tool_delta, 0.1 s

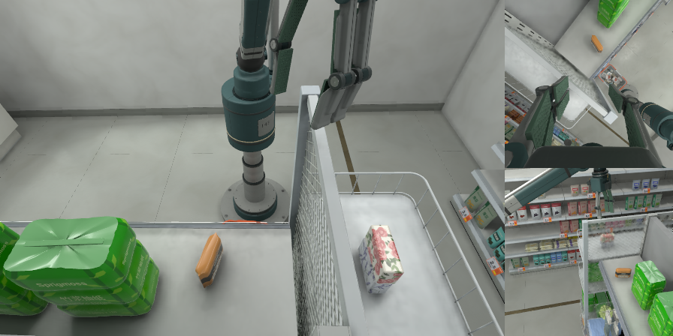R 64 236 359, -15 98 -12, -62 0 79, 91. Camera 619, -3 74 68, 100 4 0

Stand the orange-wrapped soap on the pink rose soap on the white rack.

R544522519503500485497
